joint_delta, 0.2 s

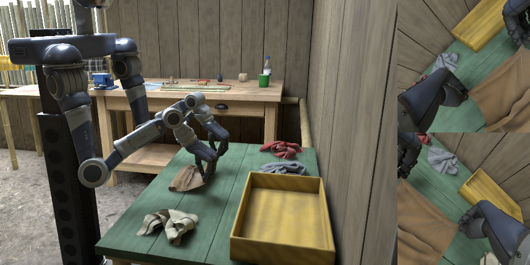R joints 25 27 -50 101 11 -85 23, 502 -94 74, -6 3 -100, 99 14 -6, 0, tips 15 43 124, 21 54 126, 4 44 124, -12 47 122, -28 49 109. L joints -6 19 -6 101 2 -86 4, 501 106 74, -6 -2 -100, -98 17 5, 0, tips 12 -40 124, 17 -51 126, 4 -49 125, -12 -47 122, -28 -49 109. Torso joints 570. Base. Camera 776 -1149 580, -26 92 -30, 97 26 -2

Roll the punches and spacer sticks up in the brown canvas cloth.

R500500501512500488501501t503522490i499484493m501496497r500500500l500501500 L499500500512499488502500t506475489i502516493m500506497r500500500l500500500 B500500500
